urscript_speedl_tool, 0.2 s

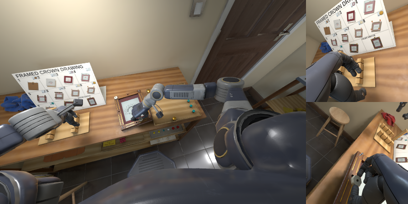R -77 597 255, 0 100 0, -94 0 -33, 11, tips 18 28 106, 17 65 108, 6 43 68, -10 42 60, -22 40 55. L -378 466 192, 0 100 0, 68 0 -73, 35, tips 15 -22 124, 24 -71 125, 7 -72 125, -10 -40 66, -21 -39 60. Base. Head -13 57. Camera 1467, 0 84 54, 100 0 0

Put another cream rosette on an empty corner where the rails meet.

speedl(in_tool([-0.005, 0.235, 0.003, 0.00, 0.00, 0.00]), a=5) # right
rq_move(232) # right
set_thumb([-0.006, 0.002, 0.001]) # right
set_index([0.004, -0.006, -0.005]) # right
set_middle([0.000, 0.000, 0.000]) # right
set_ring([0.000, 0.000, 0.000]) # right
set_little([0.000, 0.000, 0.000]) # right
speedl(in_tool([-0.002, -0.001, 0.001, 0.00, 0.00, 0.00]), a=5) # left
rq_move(162) # left
set_thumb([0.000, 0.000, 0.000]) # left
set_index([0.000, 0.000, 0.000]) # left
set_middle([0.000, 0.000, 0.000]) # left
set_ring([0.000, 0.000, 0.000]) # left
set_little([0.000, 0.000, 0.000]) # left
set_base([0.000, 0.000, 0.00])
set_head([0.00, 0.00])
